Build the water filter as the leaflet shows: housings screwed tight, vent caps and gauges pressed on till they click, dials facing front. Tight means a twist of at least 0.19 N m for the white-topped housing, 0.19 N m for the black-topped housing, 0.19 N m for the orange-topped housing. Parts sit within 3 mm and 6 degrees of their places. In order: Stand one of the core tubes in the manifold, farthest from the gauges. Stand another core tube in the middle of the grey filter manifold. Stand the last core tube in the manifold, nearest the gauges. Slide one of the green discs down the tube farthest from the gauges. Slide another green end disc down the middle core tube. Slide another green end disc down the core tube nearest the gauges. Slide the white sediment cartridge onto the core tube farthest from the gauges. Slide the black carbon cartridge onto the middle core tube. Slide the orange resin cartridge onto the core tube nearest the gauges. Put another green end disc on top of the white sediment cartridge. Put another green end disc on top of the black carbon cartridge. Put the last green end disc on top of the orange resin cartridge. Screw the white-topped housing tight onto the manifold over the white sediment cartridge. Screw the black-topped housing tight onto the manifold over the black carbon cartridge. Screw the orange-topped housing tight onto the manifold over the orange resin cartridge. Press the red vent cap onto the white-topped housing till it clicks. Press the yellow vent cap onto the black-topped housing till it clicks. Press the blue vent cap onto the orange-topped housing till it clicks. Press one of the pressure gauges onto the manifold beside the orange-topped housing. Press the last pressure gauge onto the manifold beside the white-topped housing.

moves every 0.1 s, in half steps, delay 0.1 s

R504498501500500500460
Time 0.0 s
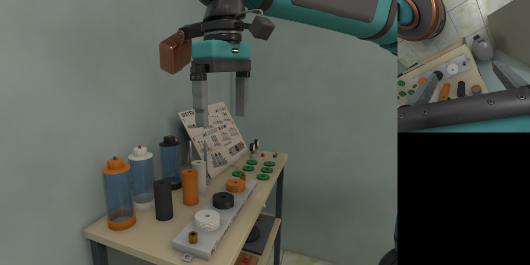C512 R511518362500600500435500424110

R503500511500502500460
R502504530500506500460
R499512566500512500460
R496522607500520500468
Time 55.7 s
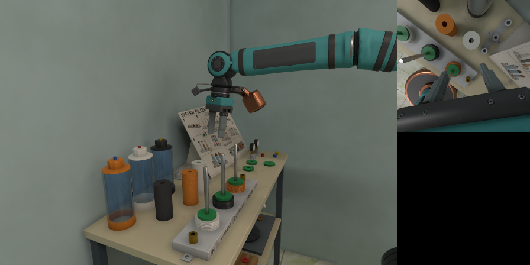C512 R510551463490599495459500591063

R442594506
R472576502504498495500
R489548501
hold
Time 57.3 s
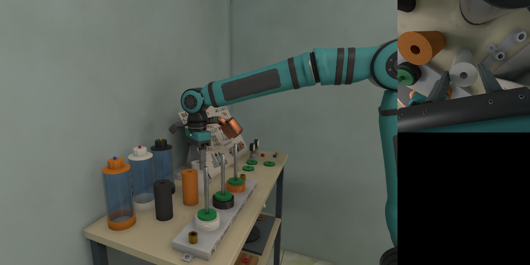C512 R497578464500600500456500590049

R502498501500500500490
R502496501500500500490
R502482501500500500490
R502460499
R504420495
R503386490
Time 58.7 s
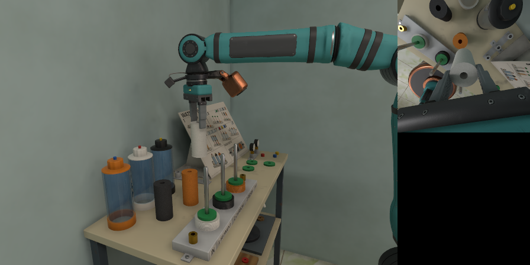C512 R498536446500600501455499589049

R516432355498496499500
R514438354498496501500
R514448360
R515462371498496501500
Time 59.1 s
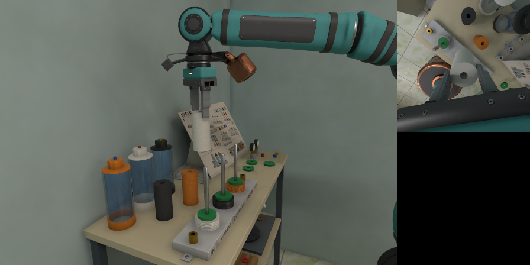C512 R500525422500600501454499589049

R512494397
R510524424
R505542456
R505542476
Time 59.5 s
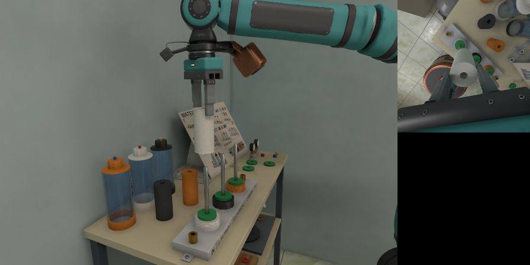C512 R502522404500600501452499588049

R505526491
hold
hold
hold
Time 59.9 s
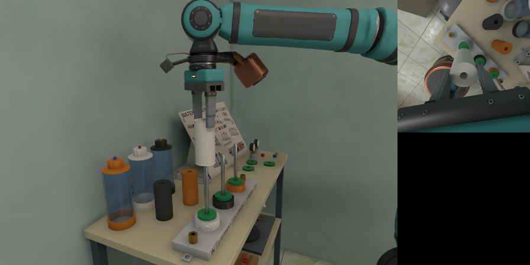C512 R502528401500600500452500588049

hold
R502502501
R502506501
R502514501
R504524499
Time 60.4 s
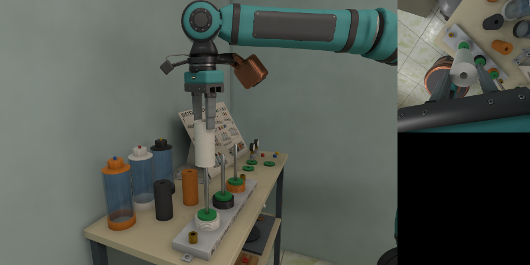C512 R502529401500600500452500588049

R504538499
R504554499
R504572501
R502586501
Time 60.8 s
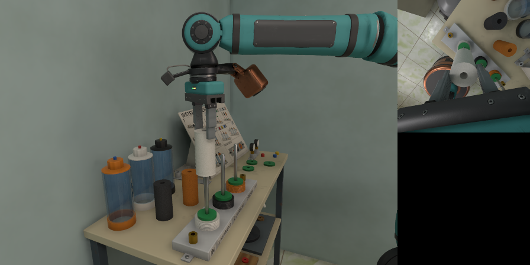C512 R502536401500600500452500588049

R502596501
R502598501
R504594501
R504584501
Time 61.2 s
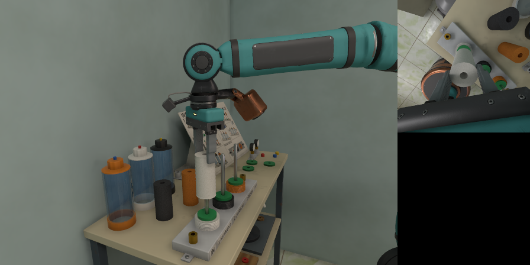C512 R502552401500600500452500588049

R504566499
R504546499
hold
R504510501
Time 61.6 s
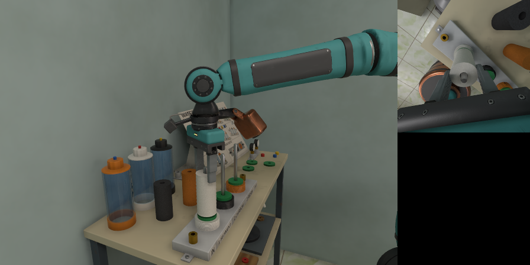C512 R502563401500600500452500588049

R502500501
hold
hold
R502500501500500500514
hold
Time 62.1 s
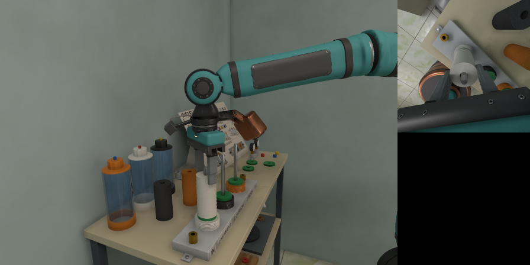C512 R502563401500600500452500588049

hold
hold
R504488501
R502472501
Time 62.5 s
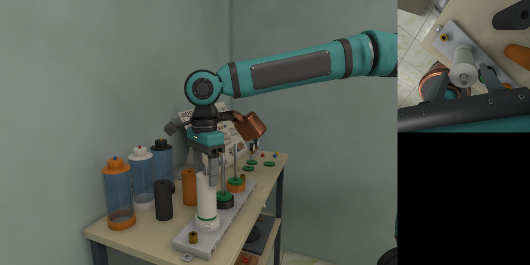C512 R502564401500600500452500588063

R499448502
R491426508
R469422522500498500500
R439430543500496500500
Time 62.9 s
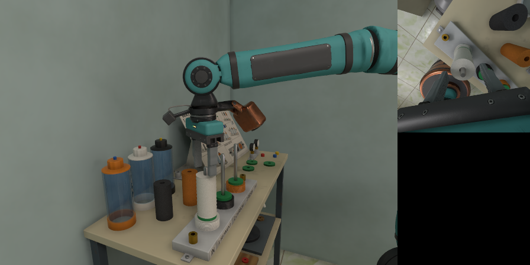C512 R501556402500600500452500588063

R409454563500494500500
R386482577500494500500
R380516581500494500500
R387552579500494500500
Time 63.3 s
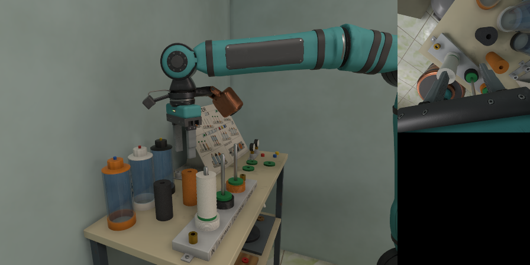C512 R487549412501600500449501586063

R408580565
R436598546
R463594527501498502500
R483574514
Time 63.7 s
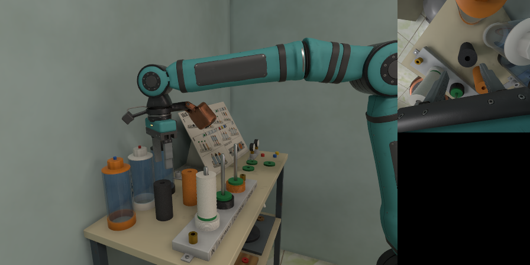C512 R472562421501600499447501585063

R496548505
hold
hold
R502500501
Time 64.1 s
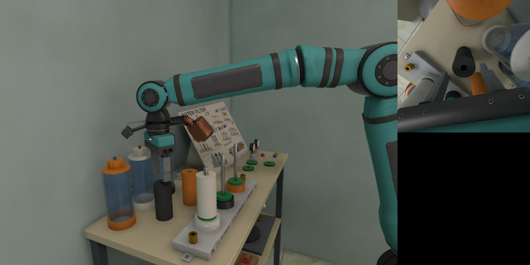C512 R470570422500600500447500585063

hold
hold
R502514501
R502530501
R502542501
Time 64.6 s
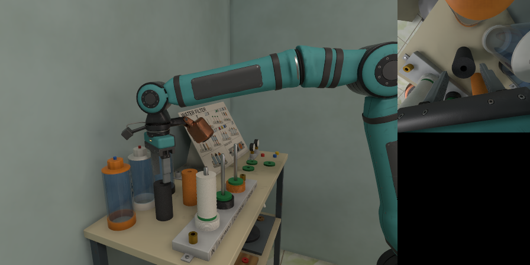C512 R470571423500600500447500585063

R504542499
R504528499
R504514499500500500460
R504502501500500500460
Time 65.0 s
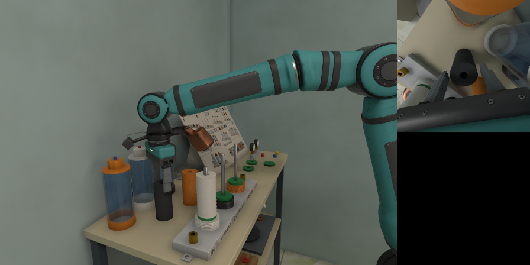C512 R470578422500600500447500585063

R502500501500500500460
R502498501500500500490
R502494501500500500490
R502478501500500500490
R504452499
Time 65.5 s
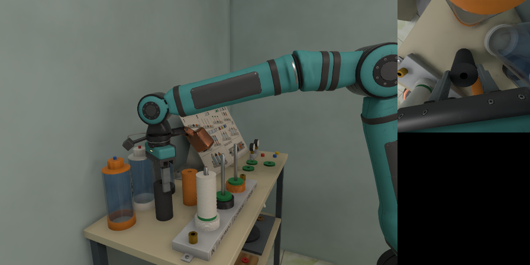C512 R470578423500600500447500585051

R516410501
R530372503
R555352506
R575346507
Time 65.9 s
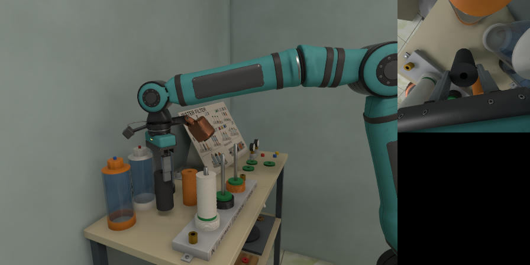C512 R472567423501600500447500585051

R595356509
R612364510
R624372511
R630380511
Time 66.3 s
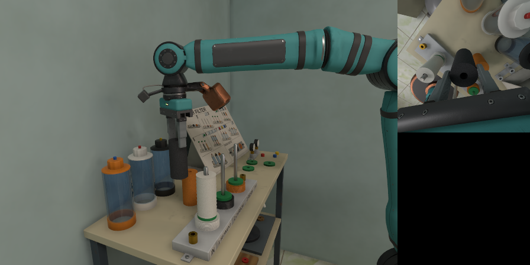C512 R485543424500600500447500585051

R626392510
R618410510
R597450510
R577490508
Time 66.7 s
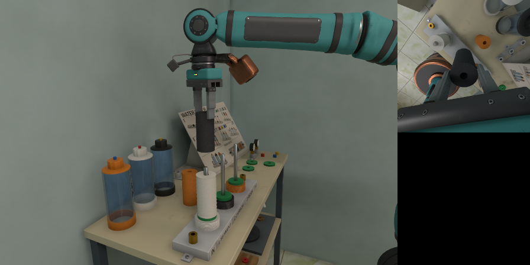C512 R505525426500600500447500585051

R548520506
R527532502
R512526501
hold
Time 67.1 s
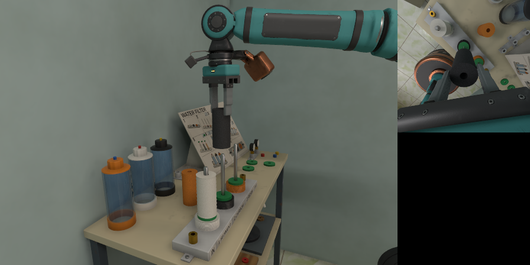C512 R515527427500600500447500585051

hold
hold
hold
R502500499
R502506499
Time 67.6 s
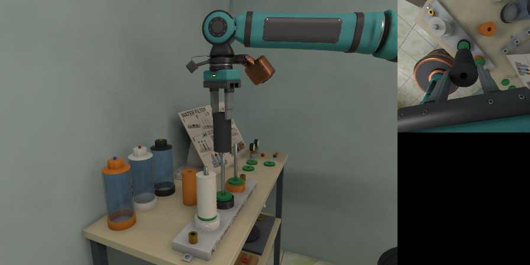C512 R515528427500600500447500585051

R502514499
R502524499
R502538501
R502552501
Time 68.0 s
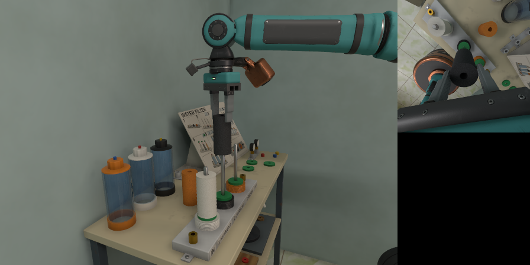C512 R515531427501600500447500585051

R502572501
R504586499
R504596499
R504598499
